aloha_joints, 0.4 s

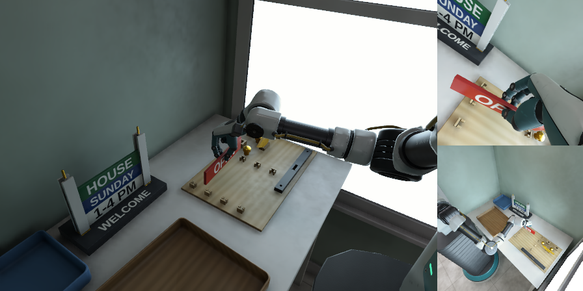R joints -1 49 96 39 -57 17, 450 -498 139, 0 0 -100, 98 -18 0, 1, tips 16 39 123, 29 54 124, 6 56 125, -10 40 63, -20 38 55. Torso joints 456. Base. Camera 182 179 698, 32 -75 -58, -91 -41 3
[-0.014, 0.851, 1.669, 0.674, -1.001, 0.300, 0.01, 0.016, 0.039, 0.123, 0.029, 0.054, 0.124, 0.006, 0.056, 0.125, -0.010, 0.040, 0.063, -0.020, 0.038, 0.055, 0.456, 0.000, 0.000, 0.000]

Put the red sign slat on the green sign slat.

[0.267, 0.642, 1.681, 0.512, -1.300, 0.240, 0.00, 0.020, 0.075, 0.103, 0.020, 0.037, 0.115, 0.005, 0.038, 0.114, -0.010, 0.040, 0.063, -0.020, 0.038, 0.055, 0.456, 0.000, 0.000, 0.000]
